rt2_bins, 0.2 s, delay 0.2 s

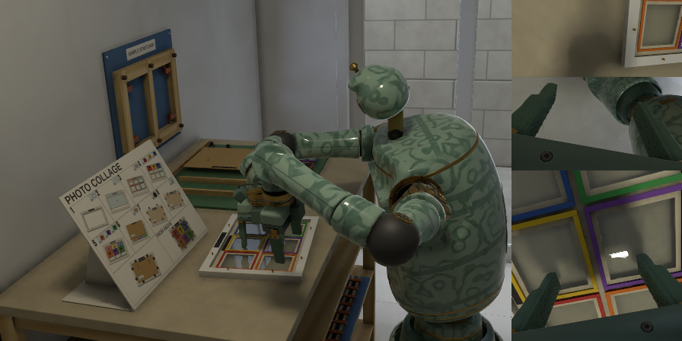R 492 45 23, 0 0 -100, -99 16 0, 86. L 419 297 148, -10 -23 -97, -38 -89 25, 86. Base. Camera 384 1579 791, 7 -94 -35, -100 -5 -6

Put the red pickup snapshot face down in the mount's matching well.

0 122 98 149 128 128 169 55 141 85 134 87 145 130 56 128 128 128
